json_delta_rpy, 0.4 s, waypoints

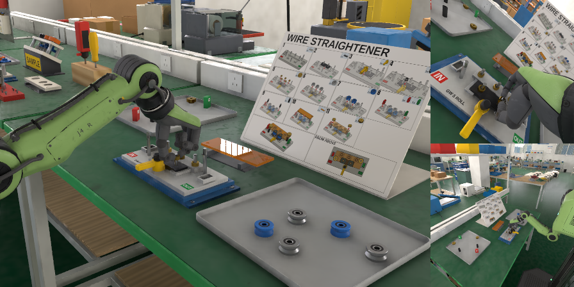R 469 -120 43, 0 -1 -100, 99 13 0, 4, tips 17 33 106, 20 59 108, 7 45 63, -10 43 56. Base. Camera -51 -865 423, 60 72 -35, 77 -64 1

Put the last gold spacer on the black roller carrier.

{"arm": {"position": {"x": 0.0, "y": 0.0, "z": -10.0}, "rotation": {"roll": 0.1, "pitch": 0.0, "yaw": 0.2}, "grip": 0.00, "thumb": {"thumb_x": 0.5, "thumb_y": 6.6, "thumb_z": -3.6}, "index": {"index_x": -0.1, "index_y": -8.8, "index_z": -4.6}, "middle": {"middle_x": 0.0, "middle_y": 0.1, "middle_z": 0.0}, "ring": {"ring_x": 0.0, "ring_y": 0.0, "ring_z": -0.1}}, "base": {"forward": -0.2, "left": 0.0, "turn_left": 0.0}}
